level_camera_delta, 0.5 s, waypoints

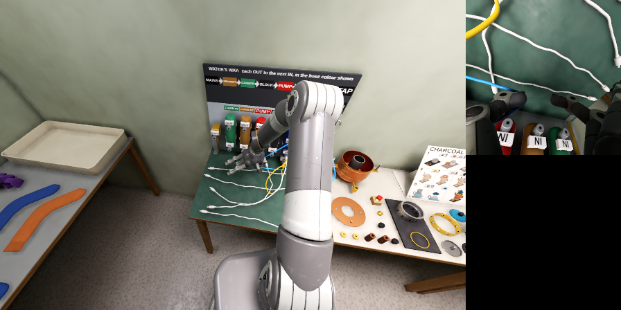R 85 828 656, -13 97 21, -97 -8 -22, 41, tips 0 -42 159, 30 125 157, 0 22 160, -30 125 157. Base. Head -8 48. Camera 1712, 0 74 67, 100 0 0

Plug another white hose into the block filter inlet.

R476498491501488498477t500530493i500500500m500506500r500500500 B500500497
